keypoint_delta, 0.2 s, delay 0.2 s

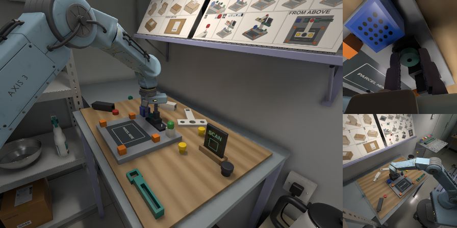R -84 328 651, 0 100 0, 98 0 22, 26. Camera 392, 2 44 90, 100 -5 0

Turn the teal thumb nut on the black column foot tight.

R501499505503500514496500487
